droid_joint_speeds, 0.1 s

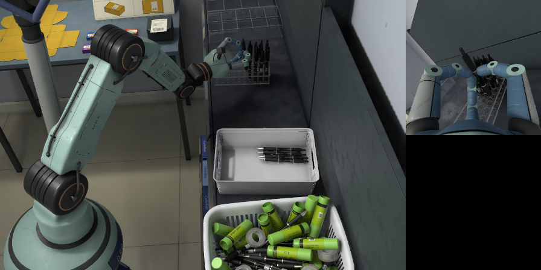R joints -53 37 105 -159 63 -50, 486 539 146, 83 56 6, 34 -42 -84, 7, tips 0 -12 130, 14 7 131, -7 1 131. Torso joints 293. Base. Camera 434 -744 1012, -7 72 -69, 100 1 -8

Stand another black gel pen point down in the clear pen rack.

[0.03, 0.15, -0.11, -0.04, 0.03, 0.03, 1.00, 0.000, 0.000, 0.000, 0.000, 0.000, 0.000, 0.000, 0.000, 0.000, 0.000, 0.000, 0.000, 0.00]
